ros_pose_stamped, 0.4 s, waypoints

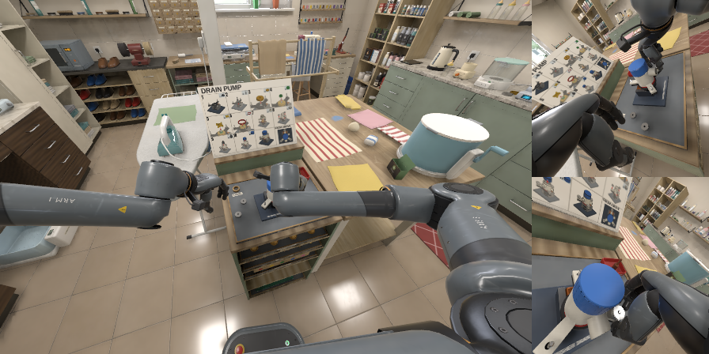R 530 -145 102, 0 0 -100, 77 -64 0, 28, tips 13 24 123, 26 70 124, 6 67 124, -13 41 58. L 484 110 162, 0 0 -100, -83 55 0, 42, tips 17 -17 123, 26 -76 124, 6 -76 124, -13 -40 67. Base. Head -6 46. Camera 131 -9 619, 70 -8 -71, -11 -99 0
right_pose: {position: {x: 0.5300, y: -0.1447, z: 0.1017}, orientation: {x: -0.906, y: -0.424, z: -0.001, w: 0.002}}
right_gripper: {position: 0.0276}
right_thumb: {thumb_x: 0.0128, thumb_y: 0.0244, thumb_z: 0.1226}
right_index: {index_x: 0.0256, index_y: 0.0701, index_z: 0.1245}
right_middle: {middle_x: 0.0056, middle_y: 0.0670, middle_z: 0.1237}
right_ring: {ring_x: -0.0134, ring_y: 0.0413, ring_z: 0.0584}
left_pose: {position: {x: 0.4843, y: 0.1103, z: 0.1616}, orientation: {x: 0.474, y: -0.881, z: 0.000, w: 0.000}}
left_gripper: {position: 0.0417}
left_thumb: {thumb_x: 0.0170, thumb_y: -0.0174, thumb_z: 0.1232}
left_index: {index_x: 0.0262, index_y: -0.0757, index_z: 0.1243}
left_middle: {middle_x: 0.0056, middle_y: -0.0756, middle_z: 0.1245}
left_ring: {ring_x: -0.0131, ring_y: -0.0403, ring_z: 0.0665}
base: {forward: 0.0000, left: 0.0000, turn_left: 0.000}
head: {pan: -0.111, tilt: 0.794}

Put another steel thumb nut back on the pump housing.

right_pose: {position: {x: 0.5303, y: -0.1446, z: 0.1125}, orientation: {x: -0.906, y: -0.424, z: -0.001, w: 0.002}}
right_gripper: {position: 0.0436}
right_thumb: {thumb_x: 0.0169, thumb_y: 0.0141, thumb_z: 0.1229}
right_index: {index_x: 0.0268, index_y: 0.0796, index_z: 0.1245}
right_middle: {middle_x: 0.0056, middle_y: 0.0795, middle_z: 0.1239}
right_ring: {ring_x: -0.0133, ring_y: 0.0407, ring_z: 0.0655}
left_pose: {position: {x: 0.4882, y: 0.1071, z: 0.1574}, orientation: {x: 0.478, y: -0.878, z: 0.000, w: 0.001}}
left_gripper: {position: 0.0354}
left_thumb: {thumb_x: 0.0170, thumb_y: -0.0234, thumb_z: 0.1231}
left_index: {index_x: 0.0262, index_y: -0.0737, index_z: 0.1243}
left_middle: {middle_x: 0.0056, middle_y: -0.0726, middle_z: 0.1245}
left_ring: {ring_x: -0.0133, ring_y: -0.0400, ring_z: 0.0660}
base: {forward: -0.0001, left: 0.0000, turn_left: 0.000}
head: {pan: -0.113, tilt: 0.794}
